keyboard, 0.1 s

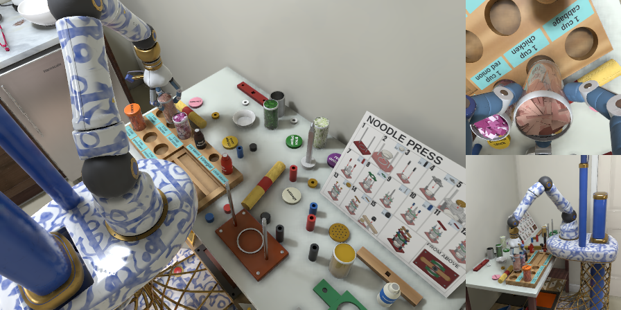R -311 738 878, 1 100 1, 43 -1 90, 46, tips 0 -32 146, 27 15 146, -26 15 145. Base. Camera 878, -8 77 64, 99 10 0

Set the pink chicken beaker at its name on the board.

> a1 f4 s2 x15
